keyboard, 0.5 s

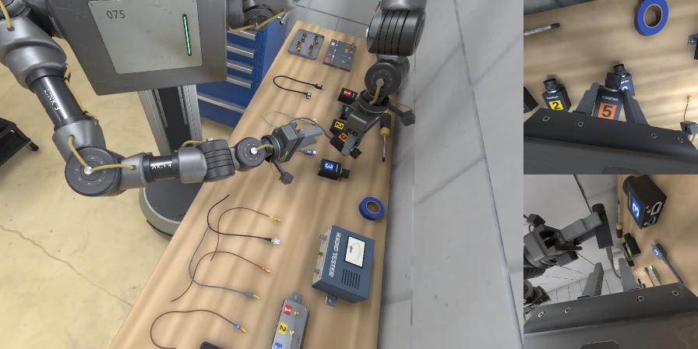R 200 511 465, 88 11 46, -15 99 4, 28. L 301 513 443, 2 99 -12, -69 -8 -72, 43. Camera 609, 9 83 54, 99 -11 0

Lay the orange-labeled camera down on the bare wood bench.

R> d10 f2 w6 L> x10
